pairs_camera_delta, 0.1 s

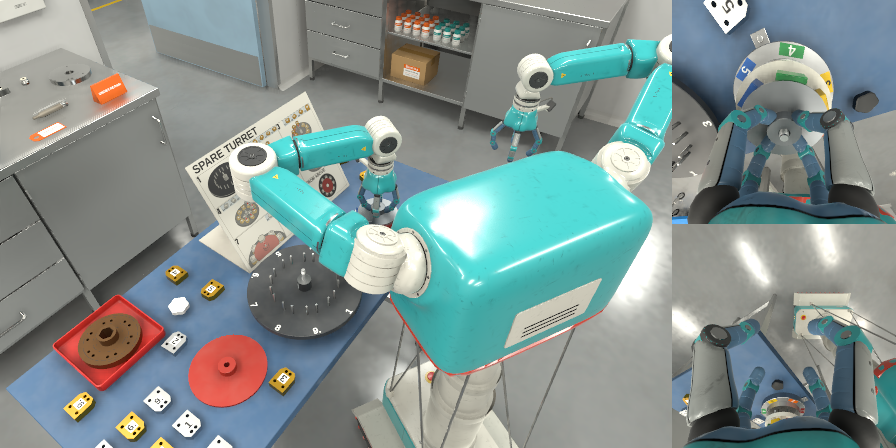R 467 -199 1246, 2 72 70, -36 66 -66, 71, tips 0 -42 123, 42 0 123, 0 42 123, -42 0 123. L 105 -41 1179, 2 70 71, 20 -70 69, 26, tips 0 20 122, 20 0 122, 0 -20 122, -20 0 122. Base. Camera 908, -2 -71 -70

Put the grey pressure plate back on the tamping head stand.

R: position x=+0 y=+0 z=+0 thumb thumb_x=+0 thumb_y=+0 thumb_z=+1 index index_x=+0 index_y=+0 index_z=+0 middle middle_x=+0 middle_y=+0 middle_z=-1 ring ring_x=+0 ring_y=+0 ring_z=+0 | L: position x=-1 y=+1 z=+1 rotation rx=-0.1 ry=-0.1 rz=+0.0 grip=+3 thumb thumb_x=+0 thumb_y=+2 thumb_z=+0 index index_x=+2 index_y=+0 index_z=+0 middle middle_x=+0 middle_y=-2 middle_z=+0 ring ring_x=-2 ring_y=+0 ring_z=+0 | base forward=+0 left=+0 turn_left=+0.0
